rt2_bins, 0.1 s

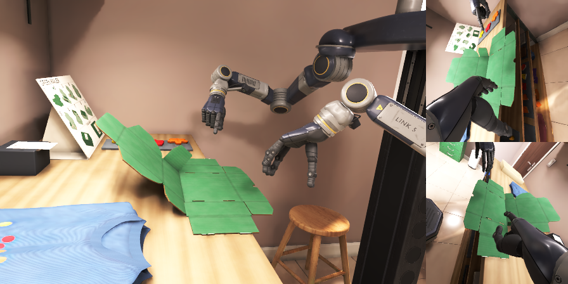R 429 -350 107, 1 0 -100, 48 88 0, 0, tips 33 78 94, 27 143 97, 5 40 64, -10 38 59, -22 37 54. L 385 86 96, 26 17 -95, -50 87 2, 92, tips 15 7 124, 21 -100 126, 4 -100 125, -12 -101 122, -27 -97 106. Base. Camera 795 679 331, -32 -92 -23, -95 31 7

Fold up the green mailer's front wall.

0 130 128 127 128 128 128 254 128 128 128 128 128 128 128 128 128 128 128 128 128 128 128 130 128 127 128 128 128 12 128 128 128 128 128 128 128 128 128 128 128 128 128 128 128 129 128 128
